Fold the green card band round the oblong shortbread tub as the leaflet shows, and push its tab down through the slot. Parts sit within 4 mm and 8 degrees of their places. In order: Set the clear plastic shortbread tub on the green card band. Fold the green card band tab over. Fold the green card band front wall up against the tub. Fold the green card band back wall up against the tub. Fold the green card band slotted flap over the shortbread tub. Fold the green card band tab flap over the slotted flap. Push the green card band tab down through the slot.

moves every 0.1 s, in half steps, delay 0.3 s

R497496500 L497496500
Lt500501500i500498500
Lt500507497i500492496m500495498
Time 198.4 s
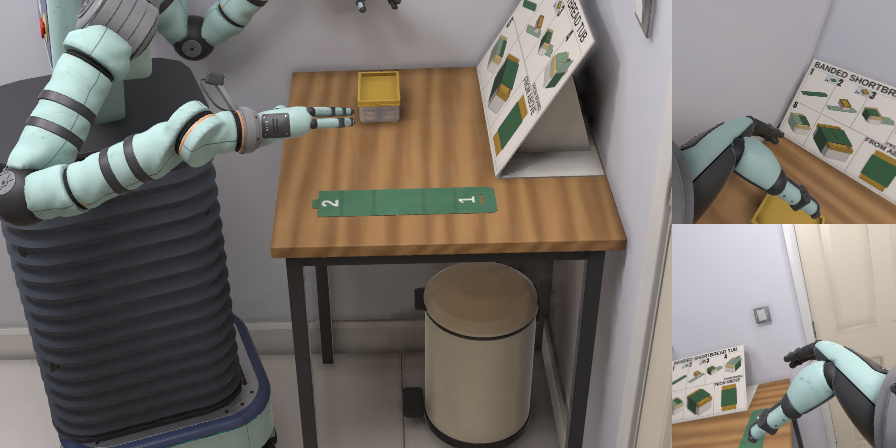C535 R483700601546542578589477461080t513490603i518589604m503590605e375715579 L509717738551557436434479428081t513510603i518411604m503411605e414737752

Lt500513493i500486493m500489494
Lt499516489i500482488m500483489
Lt499514489i500486489
Lt499509492i500491492m500491493
Li500494494m500494495
Lt501502498i500497497
hold
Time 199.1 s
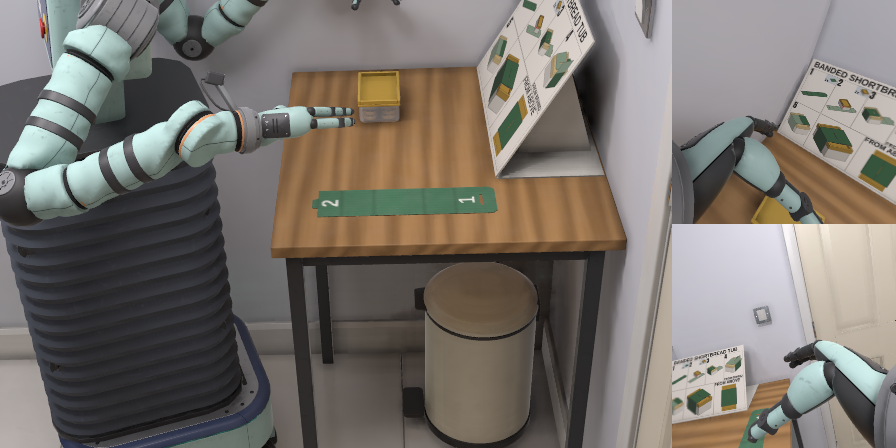C535 R483700601546542578589477461080t513490603i518589604m503590605e375715579 L508717738551557436434479428081t512527593i518394595m503395596e414737752

Rm500499500
Ri498500500m500484499
Ri496500500m500463488
Ri496500500m501453468
Ri497500500m502465463
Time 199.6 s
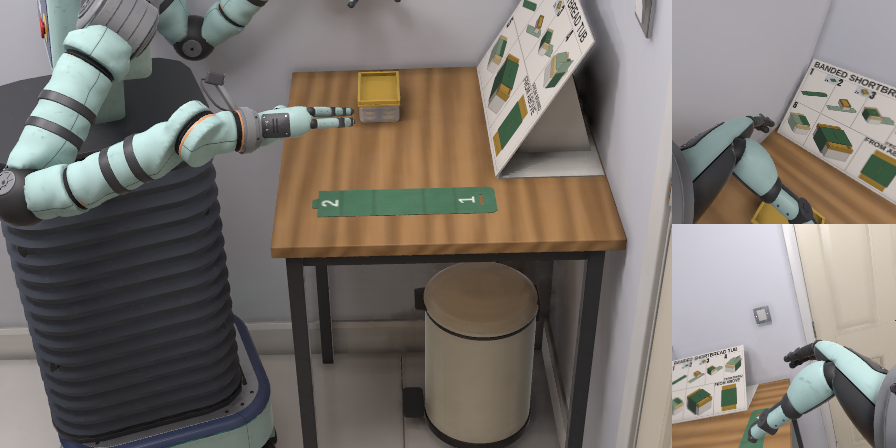C535 R483700601546542578589477461080t513490603i518589604m503588605e375715579 L508717738551557436434479428081t513531589i518390590m503389591e414737752

Rm501485473
hold
Rm500499494
hold
B500497496
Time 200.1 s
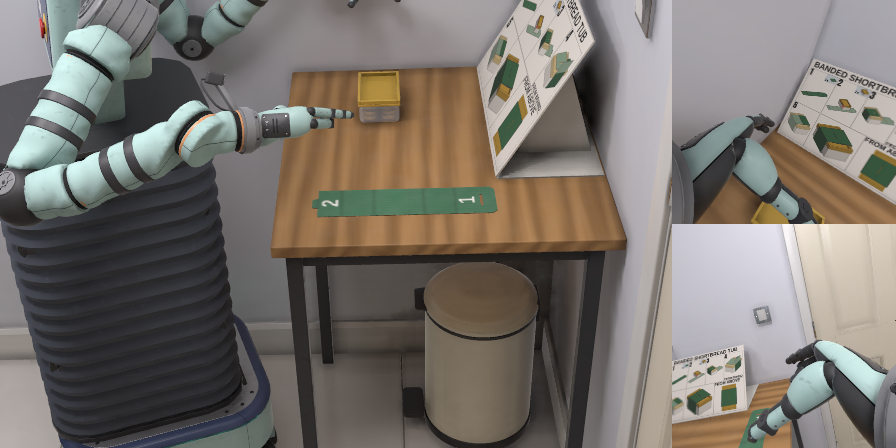C535 R483700601546542578589477461061t513490603i513589604m505537567e375715579 L508717738551557436434479428081t513531589i518390590m503389591e414737752

B499488484
R498498499 L498498499 B498476469
B497464456
B496455445
B495449436
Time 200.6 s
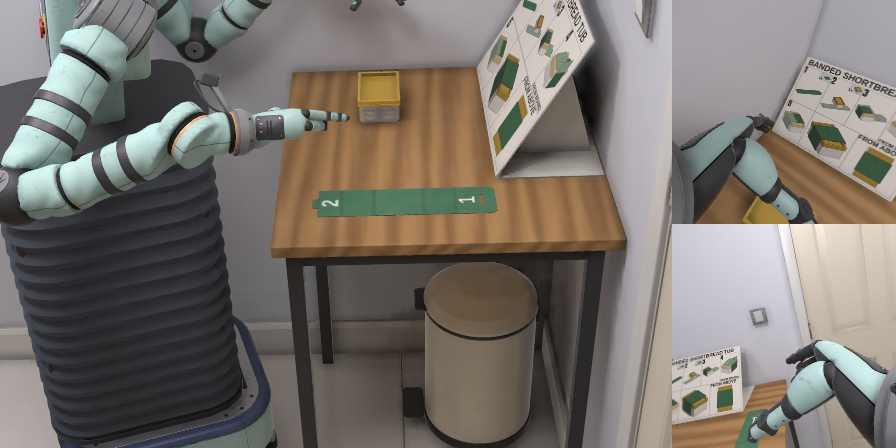C535 R481699596548543577588477458060t513489603i513589604m505536563e373715577 L511718732549557434431478431081t513531589i518390590m503389591e416737749

B494446431
B494444430
B494446432
B495451438
B496459448
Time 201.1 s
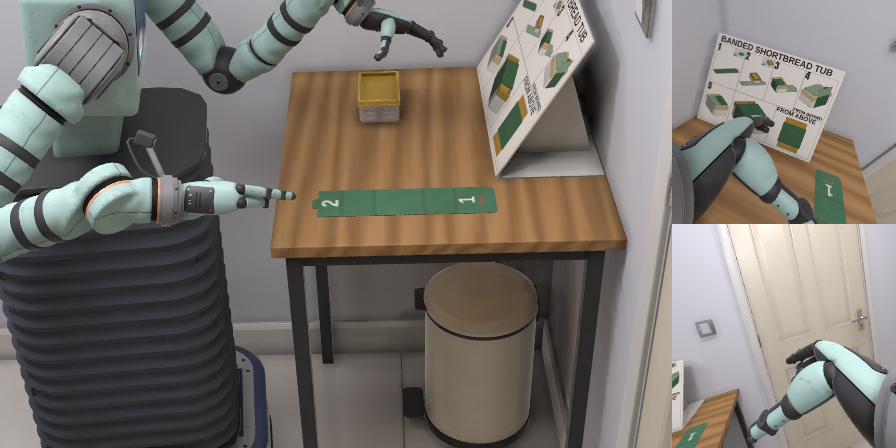C535 R462700547564542564576477439060t513489603i513589604m505536563e354715557 L523718673532558425417479448081t513531589i518390590m503389591e433737716

B497469460
B498480474
B499491489
hold
hold
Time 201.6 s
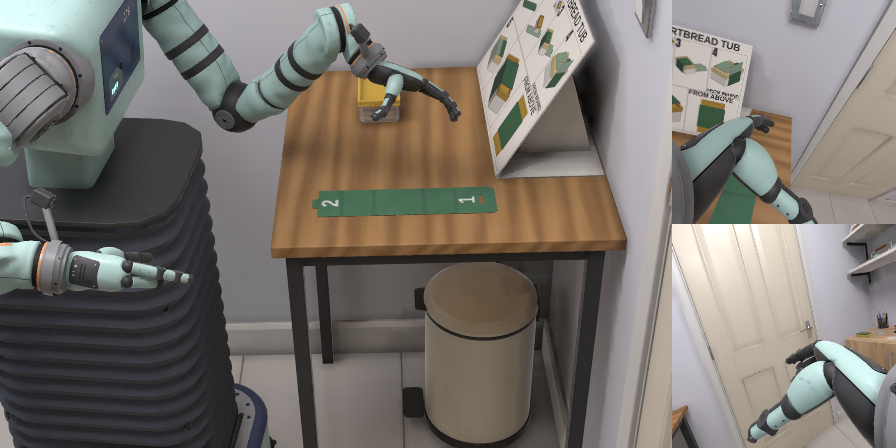C535 R437700511576542550562477425060t513489603i513589604m505536563e331715541 L521718623517558420409479465081t513531589i518390590m503389591e443737680

hold
hold
hold
hold
hold
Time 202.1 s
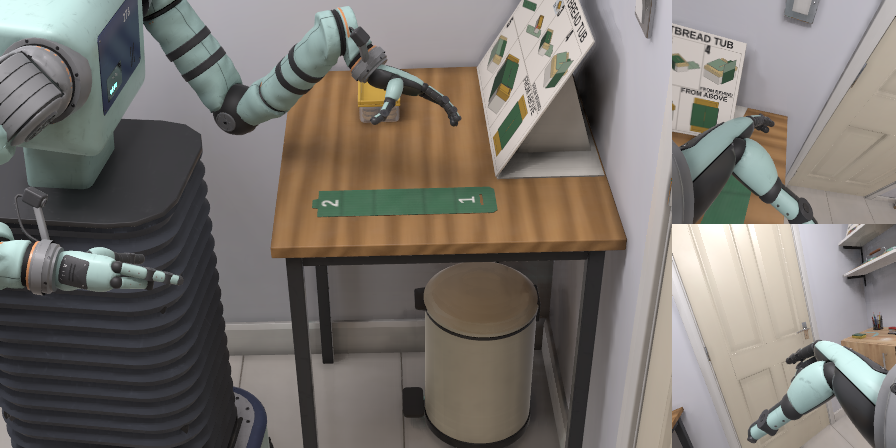C535 R436699511576542549561477424060t513489603i513589604m505536563e329715540 L521718622516557420408479466081t513531589i518390590m503389591e443737676

hold
hold
R533514527491494506500t500503501i500498501 L492502544507504498500e507504558
R569530551483490510500t500508501i500492501 L487508585513506492500e513504621
R583532563481488513500t500510498i500489497 L486512604516508492500e508496645
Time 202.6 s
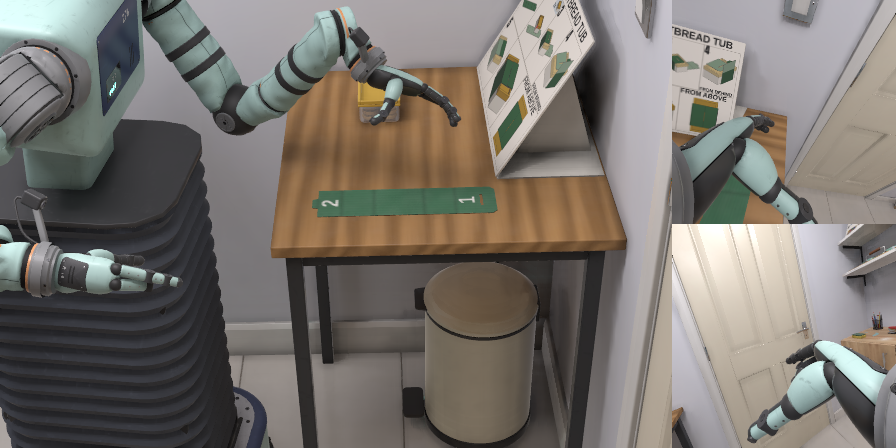C535 R436700510576542549561477424060t513489603i513589604m505536563e329715540 L521718621516557420408479466081t513531589i518390590m503389591e443737676

R583532566479488515500t500512492i500488491 L486514604516508492500e491494623
R580534564481488513500t500511487i500492488e577534460 L484512600516508492500
R578536560481488513500t500510489i500492489e588538465 L482510599515508493500
R577534564479488515500t500511493i500490494e594532467 L482510599515508493500
R572534571479488515500t501510497i501490497e596530474 L484512600518508493500
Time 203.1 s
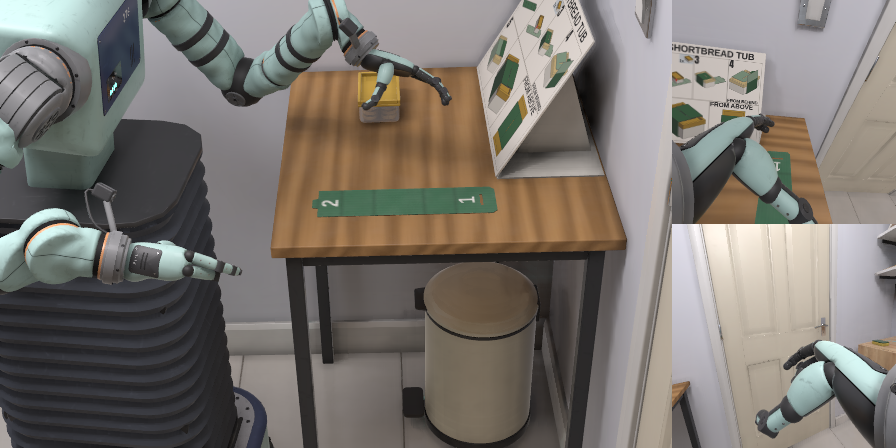C535 R455709524566557549571473435039t513503600i513573600m505536563e340719530 L518721644516566427405489469081t513531589i518390590m503389591e443737703

R562534581477486515500t501509499i501491499e593528484 L484512600518508493500
R555534588477486515500t501510500i501489500e594528494 L485512601516508492500
R543532594479486515500i501495500e591526505 L485510598516508492500
R532532598479486515500i501495500 L483512597516508492500
R520528601478486513500i500498500 L483512597516506492500
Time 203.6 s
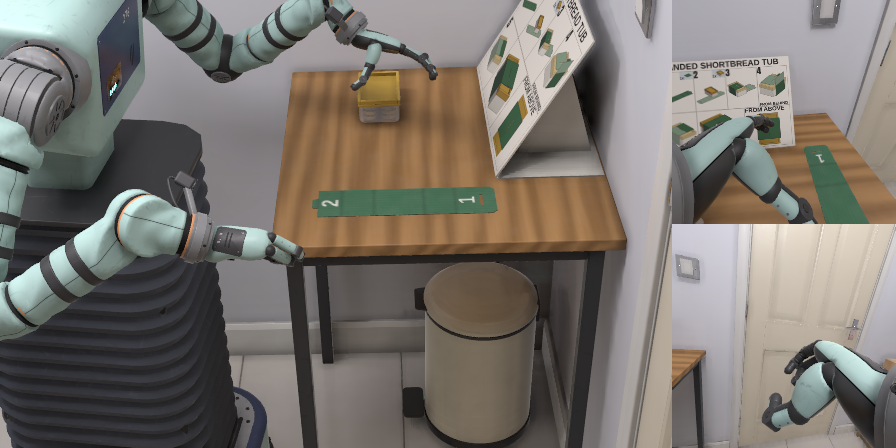C535 R474720543552574543582471450017t514518591i514560592m505536563e365728523 L513725671516576437403500476081t513531589i518390590m503389591e432735724

R510526604479486515500t500498499i501493498m500500499 L483512597516506492500e449484539
R500524604481486513500i500498500 L485512598515506493500e452484532
R494522605481486513500t500502500 L484512595515508493500e454484528
R486520607482488514500t501507498i501495498m500500499 L483514594516508492500
R480520605483488513500t500501500i500501500m500500501 L485520588516506492500
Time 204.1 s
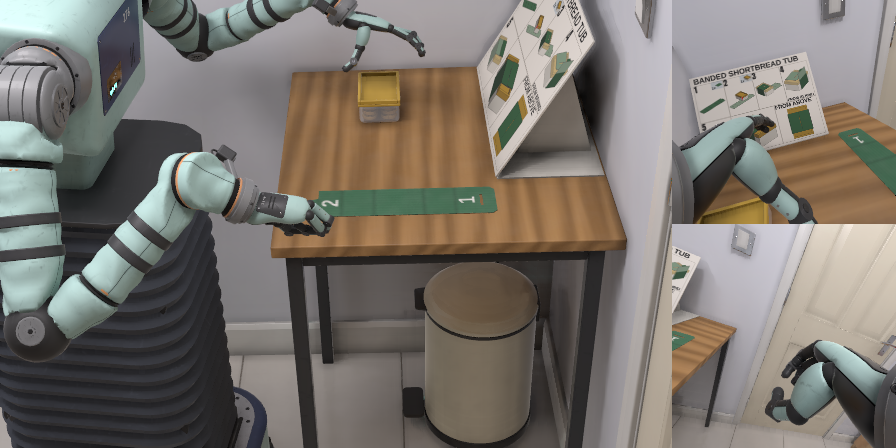C535 R481730571537587533591475466008t514523591i515551591m505536562e388736528 L510730699519583447402511483081t513531589i518390590m503389591e418731739

R477520605483488513500t500501499i500499499 L488532570514504495500
R476520604483488513500t500499501i499503501 L490544550510502497500
R476518604483488513500e532516591 L494552525e484522478
R477518602484488511500e528508590 L498552506
R478522598484488511500e520504587 L498532499
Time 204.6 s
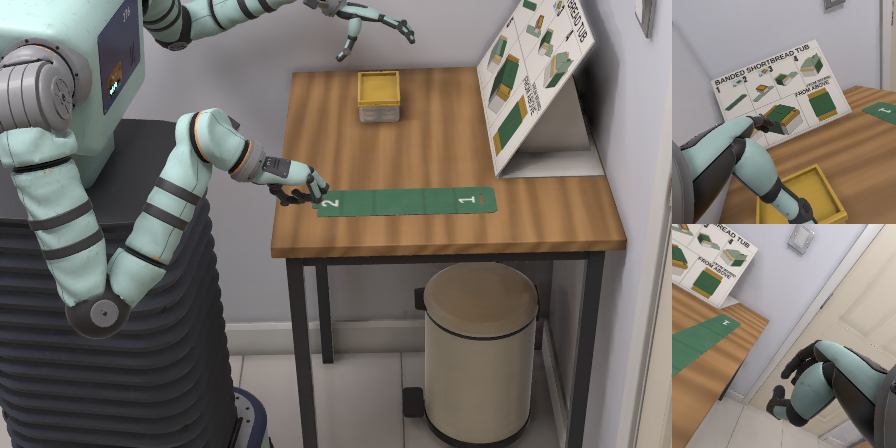C535 R476736600523595520596481481004t514526590i515551591m505536562e403744548 L506737722521588457402519491081t513531589i518390590m503389591e406727744

R478526591483488513500e515500578 L497508498501500498500
R484540563483488513500e511496543
R492550531486488512500e508496509
R496534509491492508500e507498498
hold
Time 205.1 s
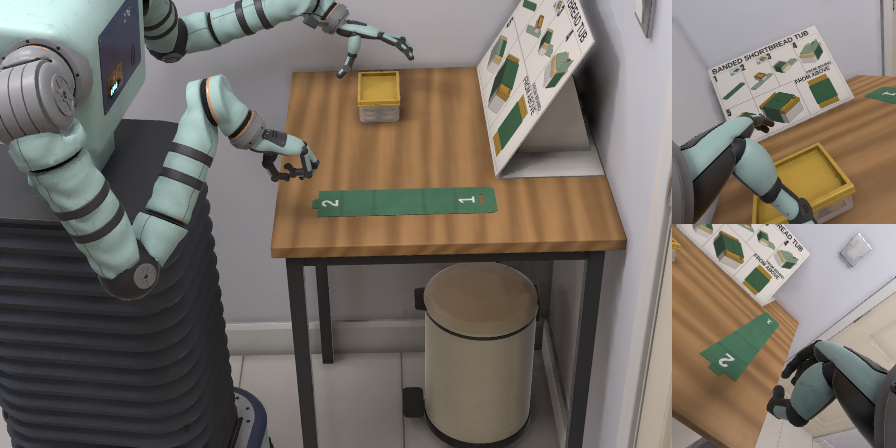C535 R471743624512599507599489492005t515526591i515552591m505536563e409746572 L506746724522588458402520492081t513531589i518390590m503389591e403731740

hold
L498496499
hold
hold
L497494498
R498494496 L495492496
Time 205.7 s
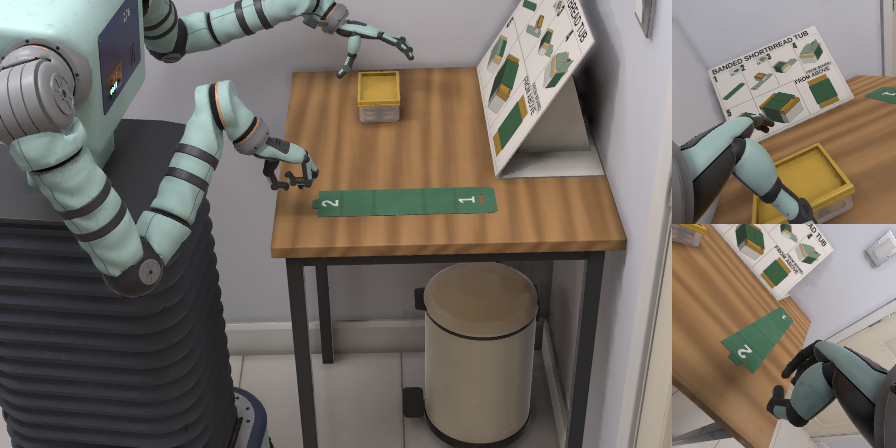C535 R470750628506600500600494499005t515526591i515552591m505536563e411746573 L506746724522588458402520492081t513531589i518390590m503389591e403731740

hold
hold
hold
L500526497t500496504i500507505m500506504
L500556497
L498562496t500496504i500507505m500505504
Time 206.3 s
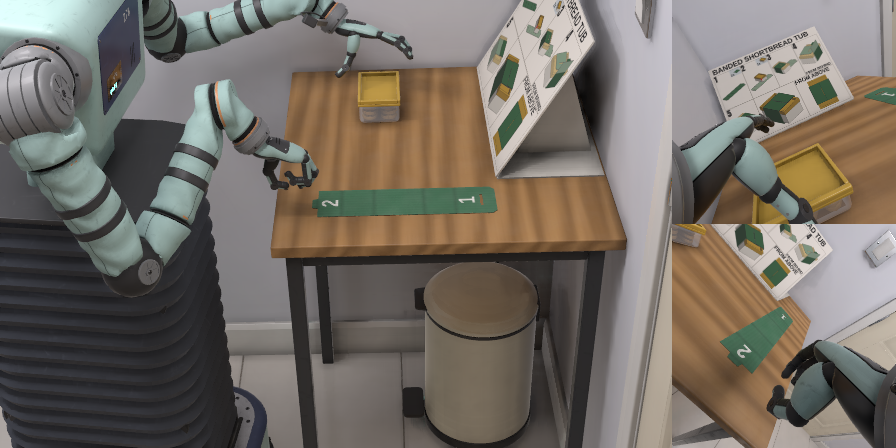C535 R470750628506600500600494499005t515526591i515552591m505536563e410746573 L506746724522588458402520492081t513531589i518390590m503389591e403731740

L497552498t500497502i500506504m500505504
L498536499i500505504m500504504
L498520499t500498501i500505503m500505503
L498506499t500497502i500505503m500505503
Lt500501499i500501500m500506503
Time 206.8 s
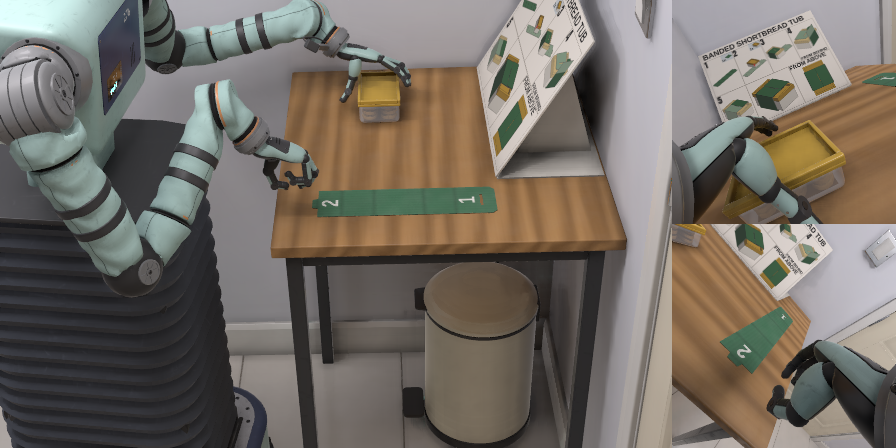C535 R470750628506600500600494499005t515526591i515552591m505536563e410746573 L506760724522588458402520492081t513526594i518399597m503396597e402735735

Lt500503498m500505503
Lm500504503
Li500499500m500504503
L497498498m500505503
Lt500496502i500502501m500502500
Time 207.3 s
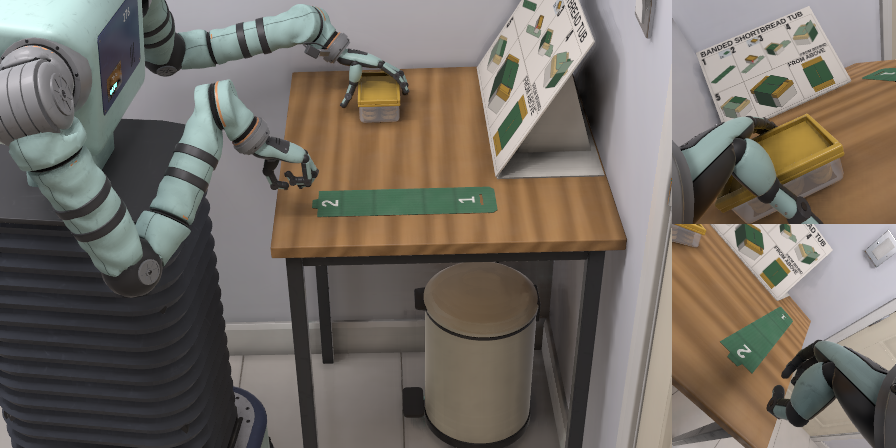C535 R469750628506600500600494499005t515526591i515552591m505536563e410746573 L506761724522588459402520492081t513526593i518401598m503404601e402736734

Lt500487507i499510504m500505500
Lt500477511i499517506m500509501
L498498499t500476509i499519505m500511501
Lt501480506i499521505m500514502
Lt501481504i499524506m500516503
Lt501483503
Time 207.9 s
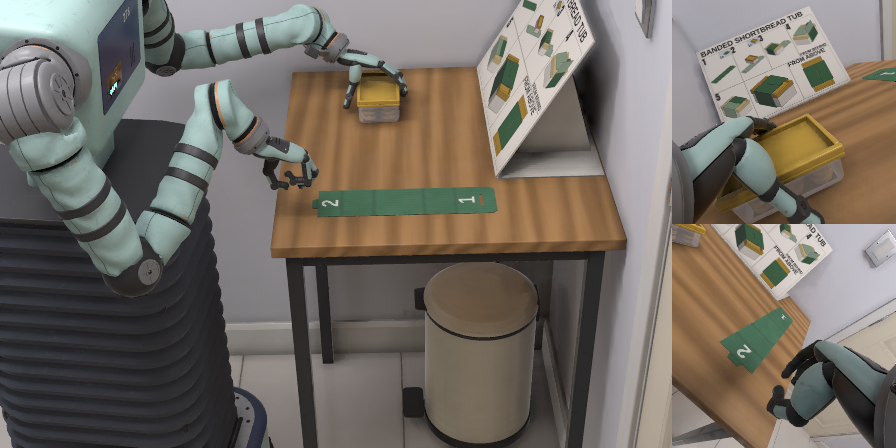C535 R469750628506600500600494499005t515526591i515552591m505536563e410746573 L506761724522588458402520492081t513518599i518404600m503409603e402736734

Lt500485502
Lm500508501
hold
hold
L497488498e503498502
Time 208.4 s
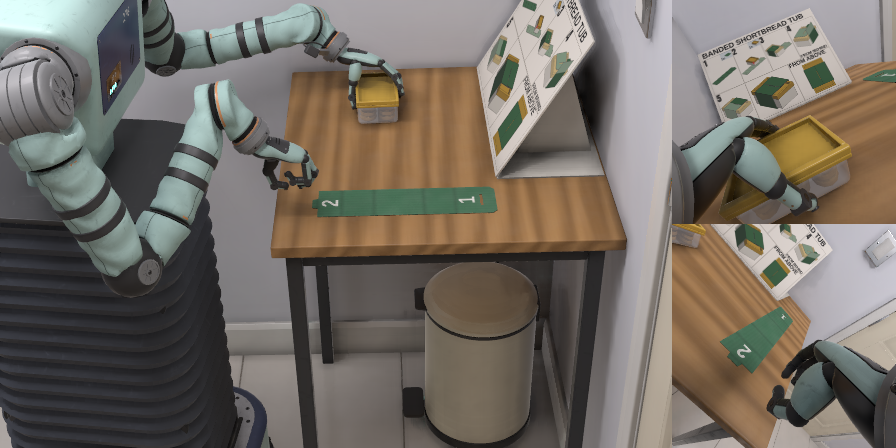C535 R469750628506600500600494499005t515526591i515552591m505536563e410746573 L506761724523588458403521492079t514507603i519412603m504419606e402736734

L496472495e505494506
L499460484e507494510
L501458468e509496504
L505468436500502500500t499485502i499517503e515508486
L506480408e519520467
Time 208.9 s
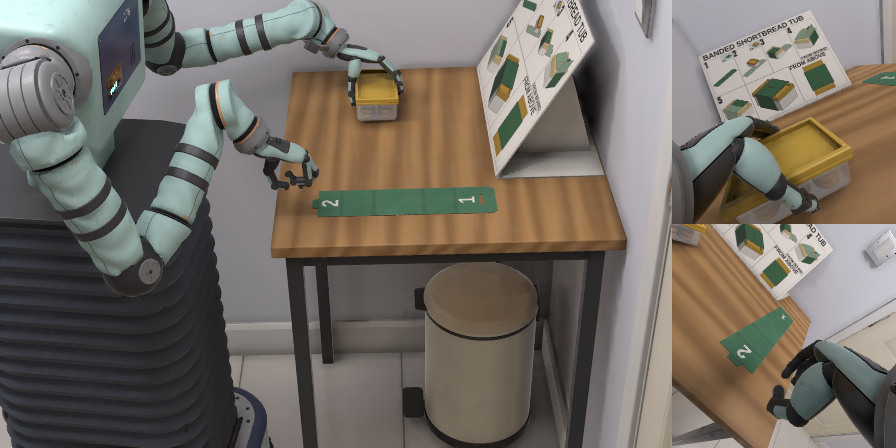C535 R470750628506600500600494499005t515526591i515552591m505536563e411745573 L506758723522588458402520491078t514507603i518413603m503419606e402736735

L507490396e523528455
L508494394500502500500e524530448
L508494392
L508492392t498486502i499518503m501507501
L507494393
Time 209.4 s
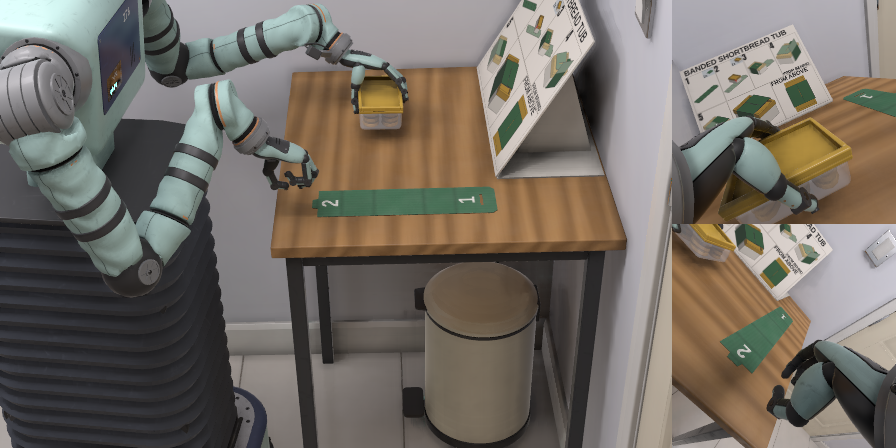C535 R470750628506600500600494499005t515526591i515552591m505536563e410746573 L508753702521588458402520492079t514507603i518413603m503419606e405739729

L507494393
L508494392500502500500
L508494392e534506448
L508494392e538500468
L507494396e546494482
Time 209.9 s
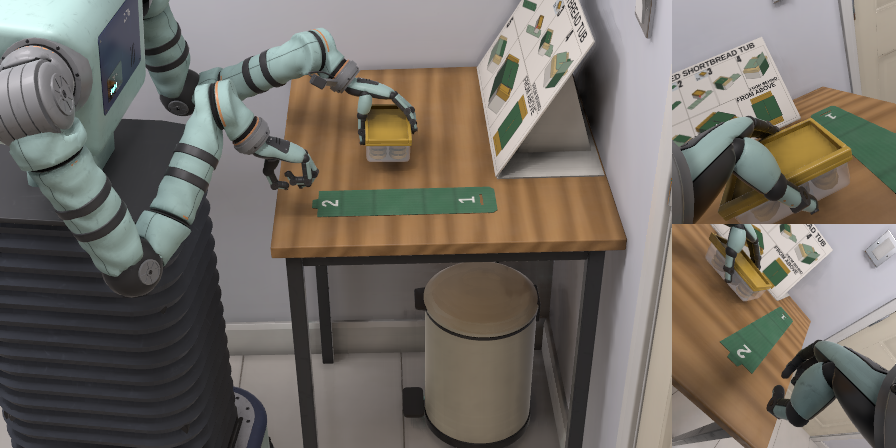C535 R470750628506600500600494499005t515526591i515552591m505536563e410746574 L511752673521588458402520493079t513508603i518413603m504419607e412746711

L506500408498502499500m500509500e542492484
L506508425e533494485
L500518456e516496492
L497526483e502500501
L497516498
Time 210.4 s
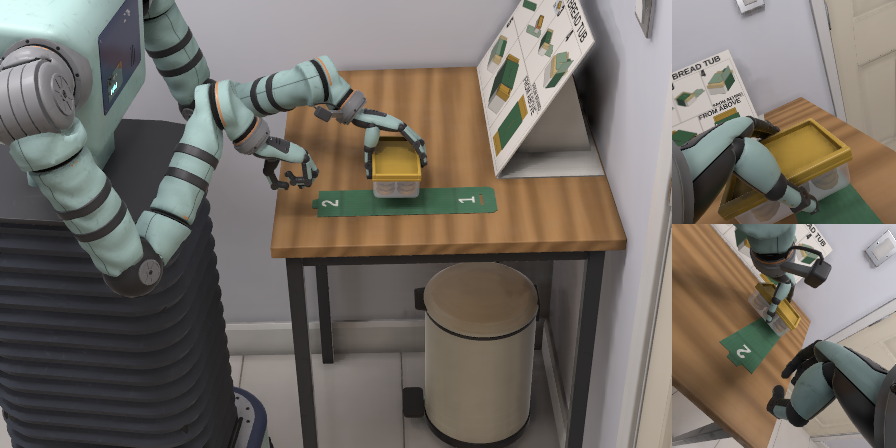C535 R470750628506600500600494499005t515526591i515552591m505536563e410746574 L513753645521588458402520494079t513508603i518413603m503419606e423746701

R497498500
hold
hold
L500506500502500494500
L498514499501500488500
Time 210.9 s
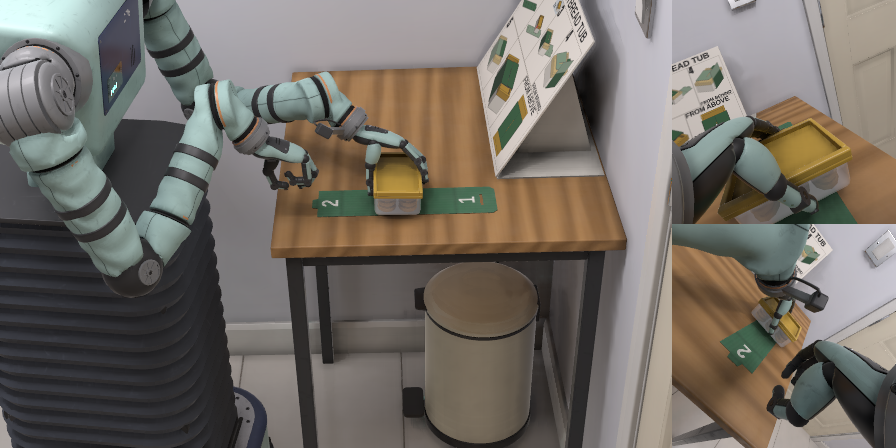C535 R469750628506600500600494499005t515526591i515552591m505536563e410746574 L513757641521588458402520494079t513508603i518413603m503419606e424746701

L496514499
L496510499500500497500
Li499519503m500509501
hold
L498504499
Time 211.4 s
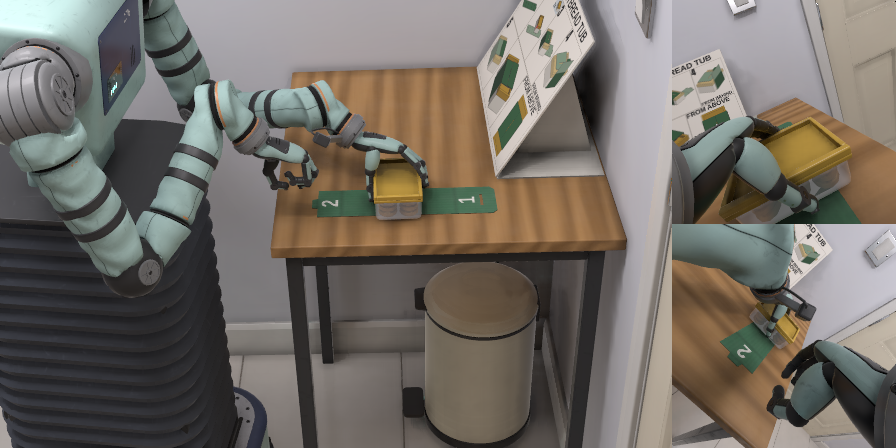C535 R469750628506600500600494499005t515526591i515552591m505536563e410746574 L513760641525587458403525494079t514508603i518413603m503419606e422746702

L498504499501500498500
hold
Lt499489502i500515503m501507501
L498502499t499496501i500505502m500502501
L498498499t500501500i500499500m500499500
hold
Lt500501500i499500500m500499500
L498496499t500501500i500500501m500499500
L498492499t499503499i500499501m500495499
L498478499t498507496i500493497m500488495
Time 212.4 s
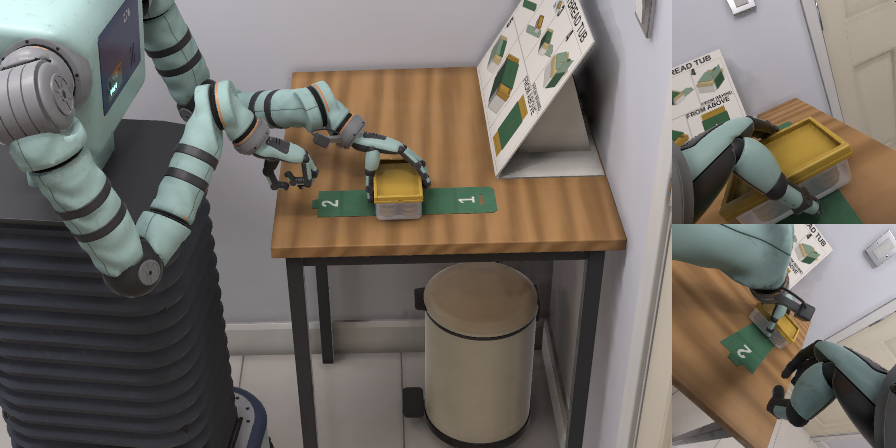C535 R470750628506600500600494499005t515526591i515552591m505536563e410746574 L514760641525587458403525495081t515511603i518409602m503416607e422746702

L498462499t498510493i500489492m501480488
L497454500t498514490i500487490m501483489
L498454499500502500500t500512489m500486490
L506454499504506501500t500507493i500492493m500492494
L512454501510514503500
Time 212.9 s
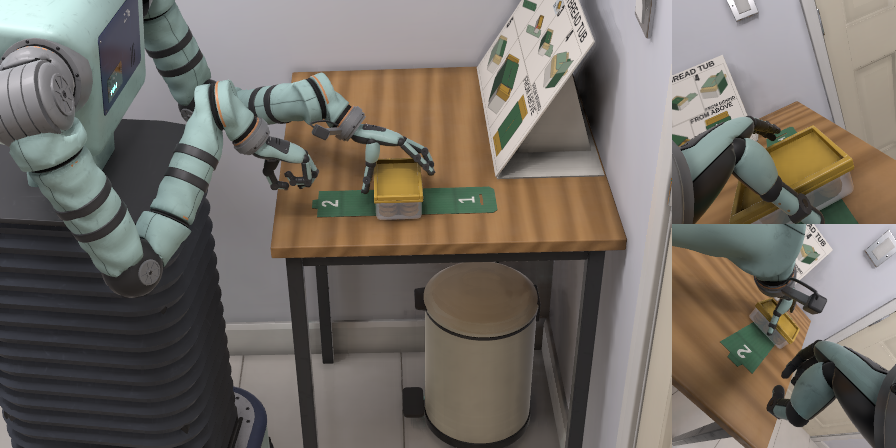C535 R470750628506600500600494499005t515526591i515552591m505536563e410746574 L514755641525587458403525495081t513522597i518400599m503400599e423746701

L519466501516522502500t500501499
L526478502520526503500
L528486503521528505500
L523488502519526504500
L513490502512516501500
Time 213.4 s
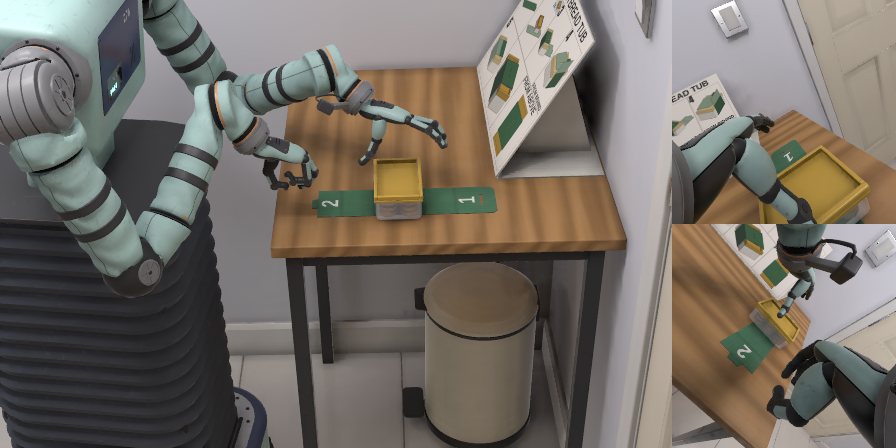C535 R469750628506600500600494499005t515526591i515552591m505536563e410746574 L517745642519591463403524509081t513531589i518390590m504390591e432743702

L503494500
hold
hold
hold
Lt500498502i499503503m500506502
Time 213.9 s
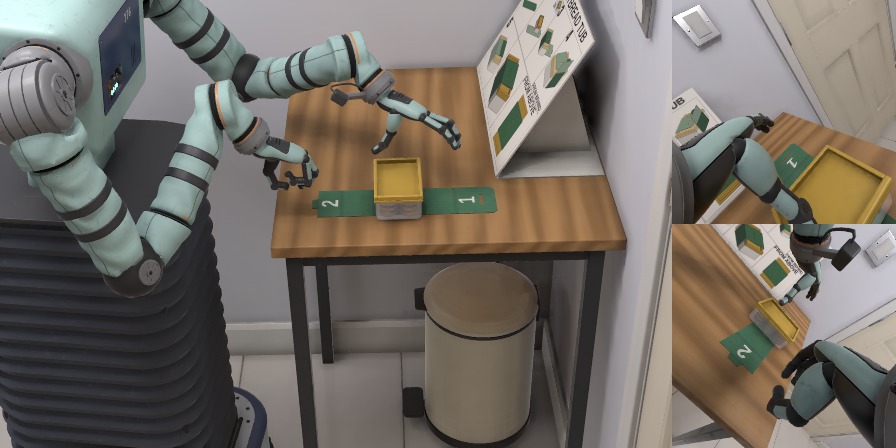C535 R470750628506600500600494499005t515526591i515552591m505536563e410746574 L521744642512595472406520526081t513531589i518390590m504390591e443737706

Lt500493507i497509508m500533506
Lt500487511i496514511m500561492
Lt501483512i496518511m501562472
Lt502486508m502539466
Lt500491504
hold
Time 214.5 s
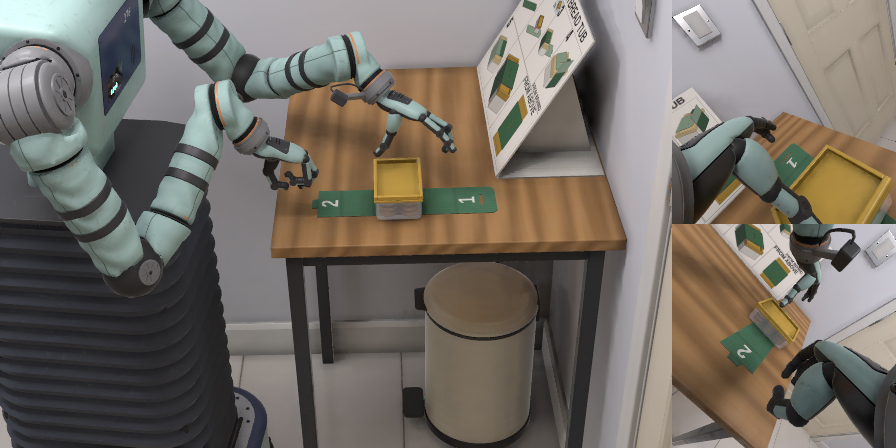C535 R470750628506600500600494499005t515526591i515552591m505536563e410746574 L521744642512595472406520526081t513525595i515397597m503424596e443737706

hold
R505510516 L524498498509512502500t499497501i500503501
R512522534 L550500497518522503500t500492501i500508501
R516526539 L560500500519526504500t500490498i500511497
R515526536 L558500498519526504500t500488492i500512491
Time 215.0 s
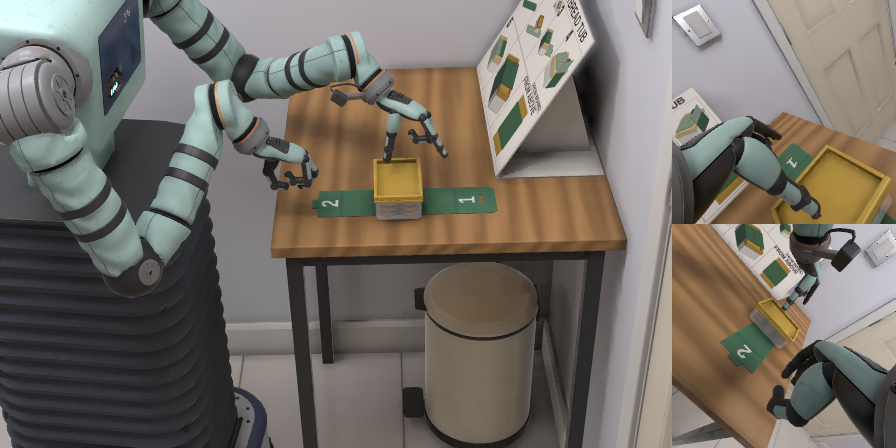C535 R469750628506600500600494499005t515526591i515552591m505536563e410746574 L521744642512595471406520526062t513511603i513410604m505463562e443737706

R514526535 L557500497520526503500t500488487i500512487
R512526534e525488506 L555504496519526501500t500490488i500510490
R510528527 L552512496518524503500t500495497i500501500
R507528518 L545522496516522502500t500493499i501506499m500500499
R503528510 L531534498512516501500t500497498i501502498m501500500
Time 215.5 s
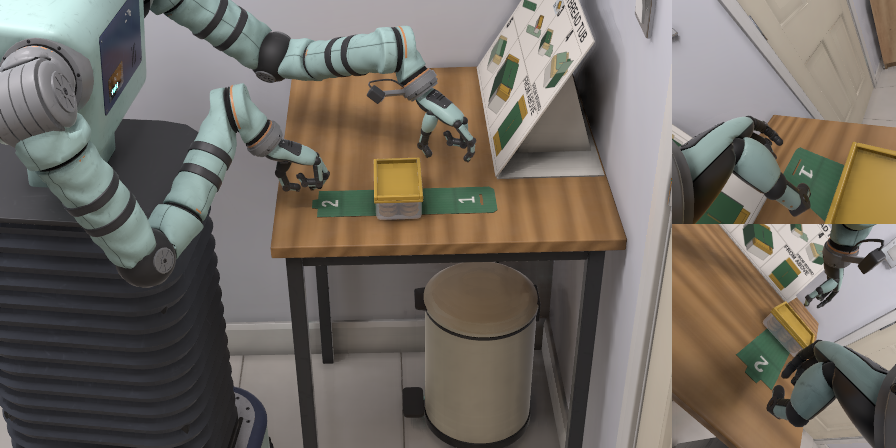C535 R474757638506600499600494498005t515526591i515552591m505536563e415744577 L536745642503599487414509550037t513495597i513428596m505463562e459724704

R500528503 L518540499507508500500i500501497
R498520499 L507542498504504498500t500501499i500502499m500500501
R498510499 L500542497501502498500t500500499i499500500
R498506499 L496544499
R498506499 L497542500t500499500i500499500
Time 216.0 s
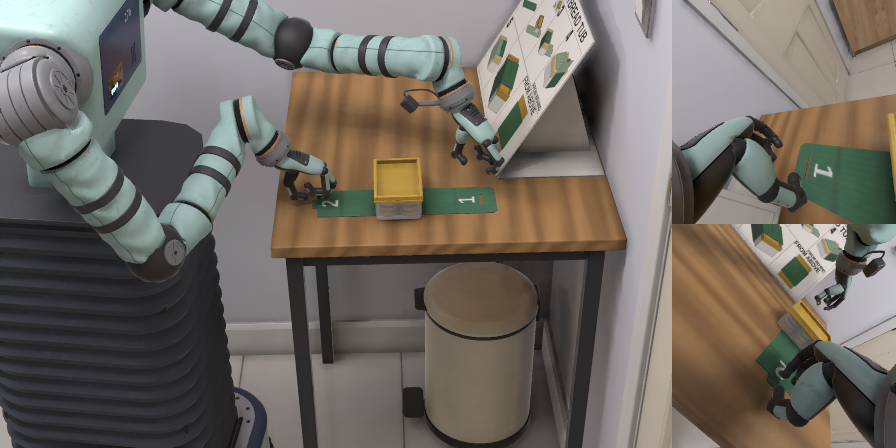C535 R476766643506600499600494499005t515526591i515552591m505536563e419742578 L548754642499600499424500565025t513487591i514434591m506463562e468715696

L498534499
L498526499
L498518499
L498512499
Ri500501501 L497512500
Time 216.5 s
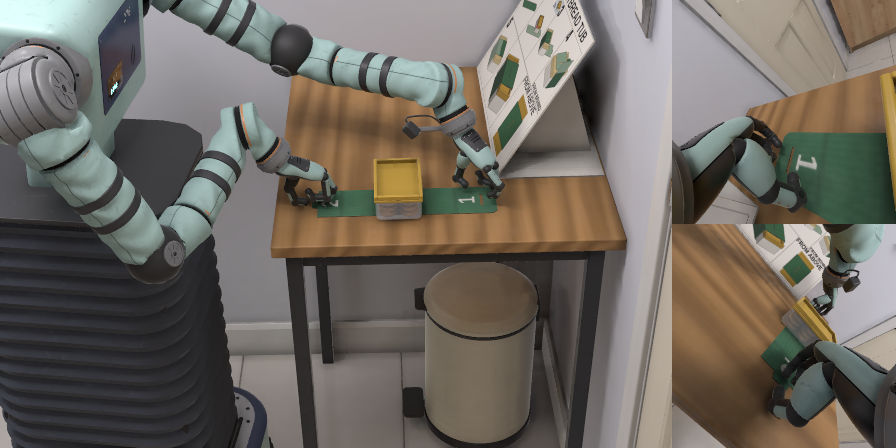C535 R476768642506600500600494499005t515526590i515552591m505536563e419742577 L548766642500600500424500566025t513487590i513435591m505463563e467717693

L497518500
hold
Ri500500501 Lt500501501
Li500500502
Ri499499502
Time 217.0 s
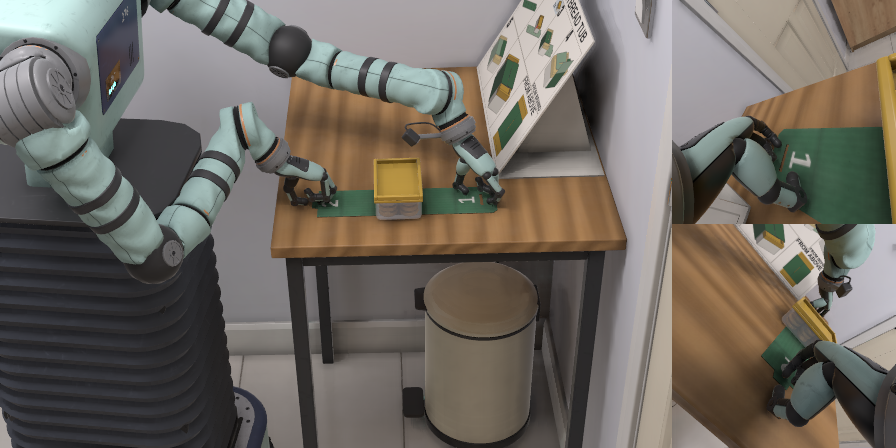C535 R476768642506600500600494499005t515526590i515553591m505536563e419742577 L548768642501600500424501565025t513486590i513435591m505463563e467717691

R503502500
R511504498499500504500 L497518500t500502501
R518504499500500507500
R520504500501500506500
R516502499i499504503
R510502497499500502500i499505503
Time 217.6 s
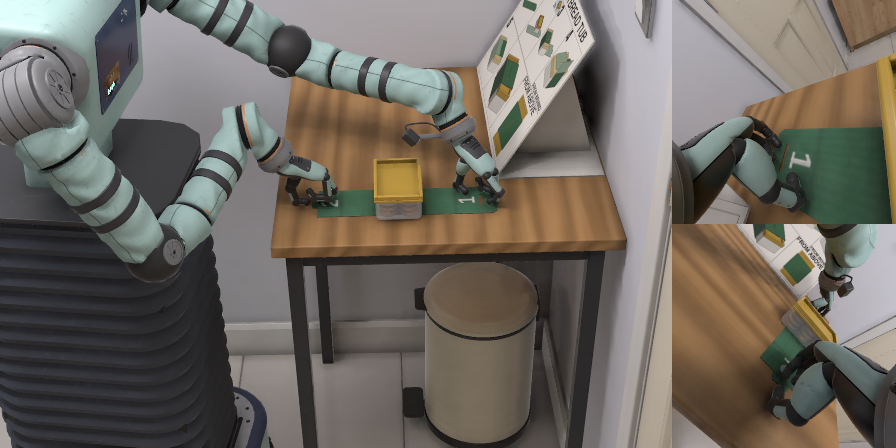C535 R477768642504600500600496499004t515526590i515549591m505536563e419742577 L548768642501600500424501565025t513486590i513435591m505463563e467717691

Rt501503499i499505502 Li499499502
Ri499505502
Rt500504498i498505502 Li500499503
R507504498500500503500t500505498i498505502e510496497
R504500498500500517500i499505502e514492505
R504498498500500530500t501506498i499506502e525486513
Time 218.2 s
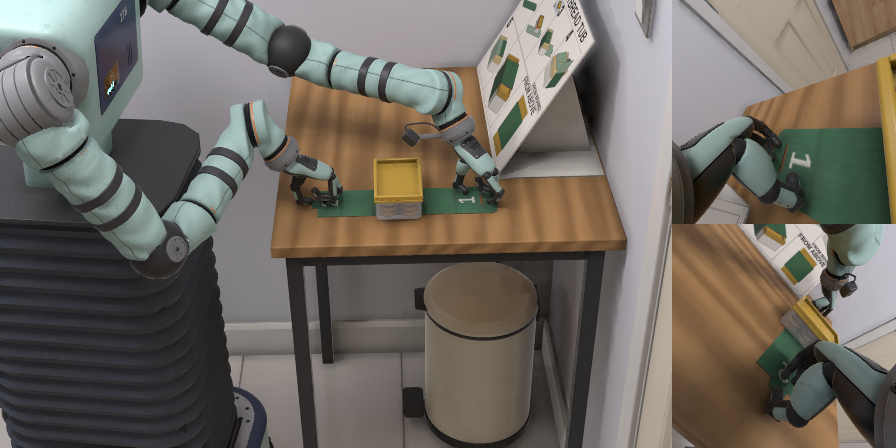C535 R479768643503600500600497499007t515524591i515551591m505536563e421741578 L548768642501600500424501565025t513486590i513435591m505463563e467717691

R506496499501500533500i499505503e530482513 Lt501502502
R508496499499500532500e533480512
R508496499499500529500t500502499e534478511 Li500498503
R506498499499500524500t500498500e532478504
R491498498499500504500e519490484 Li500497503
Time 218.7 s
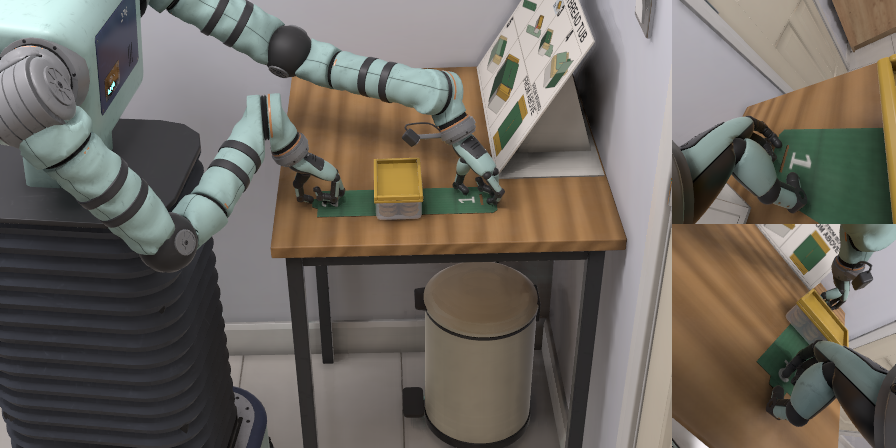C535 R478767643486599501599514499005t515527591i515553591m505536563e425738579 L548768642501600499424501565025t513487590i513435591m505463563e467717691

R477498498499500482500t500498501i499504502e505502466 Li499497503
R480502497500500470500e497506463
R491506498501500466500i499500500e495504469 Li499496502
R498508499501500466500i500499499
R502508501500500470500i500498499
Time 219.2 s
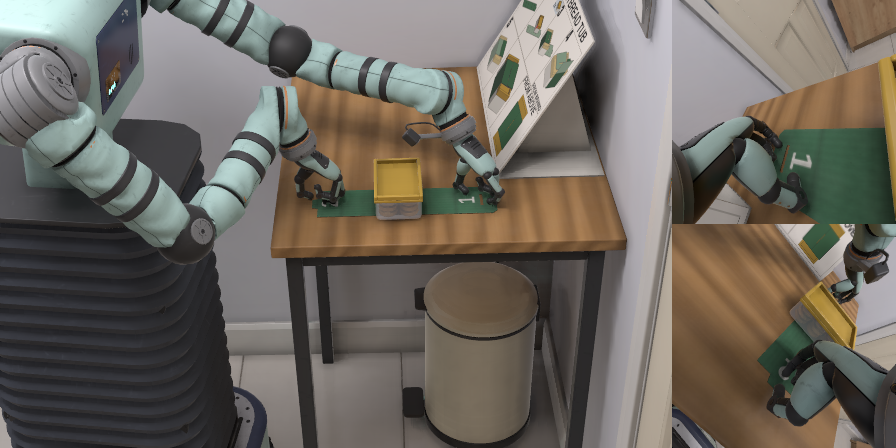C535 R477766643478597500597522499006t515527590i514556593m505536563e432735577 L548768642501600499424501565025t513487590i514436591m505463563e467717691

R502506501500500483500 Li499495503
R500504500500500493500i500498500
R500502500
hold
R503502500i500498500
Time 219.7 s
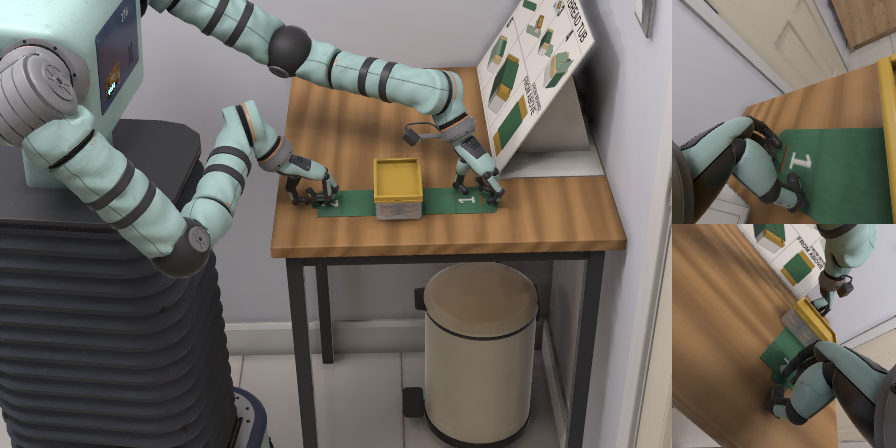C535 R476768643505600500600495499006t515527591i514554592m505536563e430736571 L548768642501600499424501565025t513487590i513435591m505463563e467717691

R508500499 Li499495503
R516500499499500504500
R514498501498500516500 Li499494503
R510494500500500527500e511492516
R508494499501500533500t500502499e513492517
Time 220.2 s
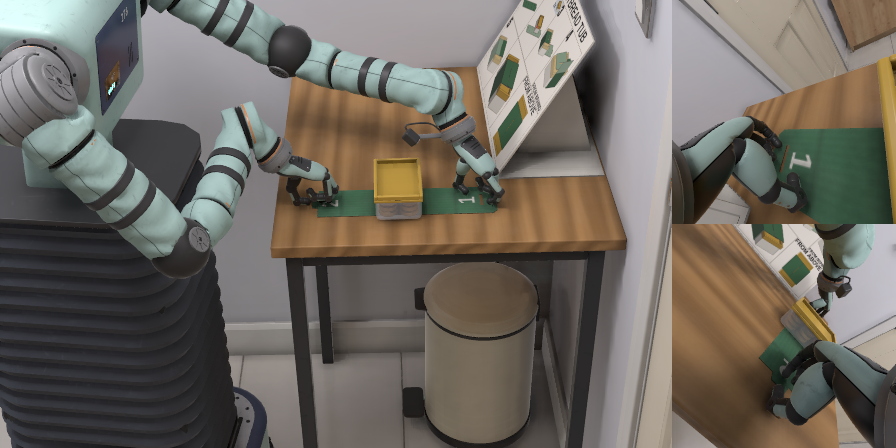C535 R477768642506600500600494499005t515527591i515552591m505536563e431736571 L548768642501600499424501565025t513487590i513435591m505463563e467717691

R508494499501500533500
R508496499501500526500i500501501
R508496499500500517500 Li499494503
R510498500500500507500
R510498500500500497500i499501501
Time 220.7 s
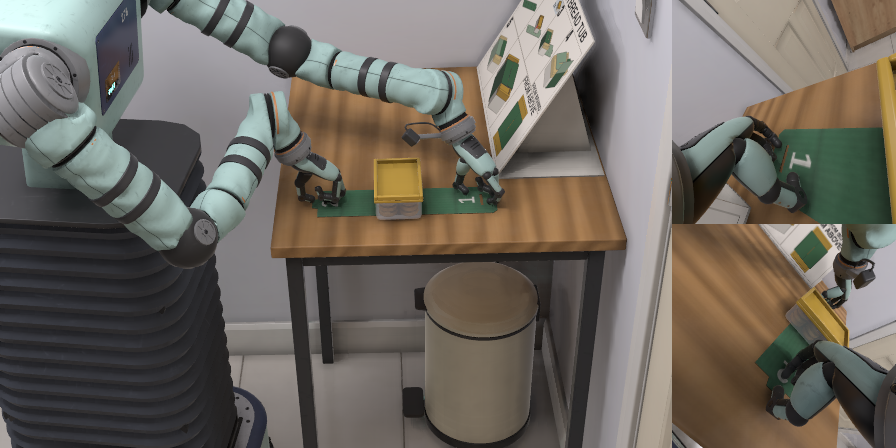C535 R479767642483599500599517498005t515526591i515552591m505536563e433734575 L548768642501600499424501565025t513487590i513435591m505463563e467717691

R508500499501500486500 Li499493503
R508504499501500476500
R508506499501500471500i500500499
R507506500500498473500
R506506499500500483500
